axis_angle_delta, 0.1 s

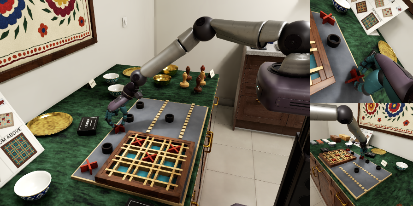R 721 30 58, 0 0 -100, 80 60 0, 32, tips 15 23 124, 24 70 125, 6 69 126, -10 40 66, -21 39 59. Base. Camera 256 861 643, 28 -84 -46, -95 -32 -1

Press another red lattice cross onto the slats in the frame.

position: 0.0 0.0 -1.2; rotation: 0.35 -0.86 0.37 0.2; gripper: 2.4; thumb: 0.0 0.3 0.0; index: 0.0 -0.5 0.0; middle: 0.0 -0.6 0.0; ring: 0.0 0.0 0.0; little: 0.0 0.0 0.0
base: 0.0 0.0 0.0
